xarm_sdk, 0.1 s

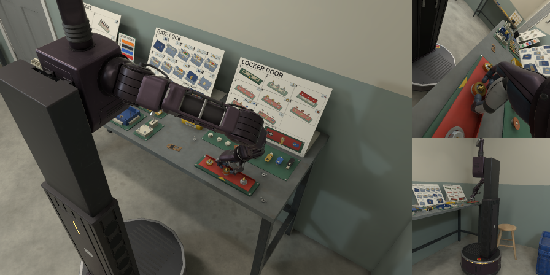R 332 -302 825, 0 1 -100, 1 100 1, 18, tips 14 18 90, 14 61 92, 5 36 62, -8 34 55, -18 33 49. Base. Camera -409 -734 1803, 59 42 -68, 58 -81 0
arm.set_servo_cartesian([331.6, -302.2, 825.2, 179.7, 0.0, 179.7])
arm.set_gripper_position(188)
arm.move_thumb(13.5, 18.2, 90.2)
arm.move_index(13.8, 60.8, 91.9)
arm.move_middle(5.4, 36.5, 62.2)
arm.move_ring(-8.0, 33.6, 55.0)
arm.move_little(-17.9, 33.4, 49.1)
base.move(0.0, 0.0, 0.0)

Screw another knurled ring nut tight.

arm.set_servo_cartesian([331.9, -301.9, 825.6, 180.0, 0.2, 206.3])
arm.move_thumb(13.0, 17.8, 90.6)
arm.move_index(13.6, 60.4, 91.8)
arm.move_middle(5.4, 36.5, 62.3)
arm.move_ring(-8.0, 33.6, 55.1)
arm.move_little(-17.9, 32.9, 50.1)
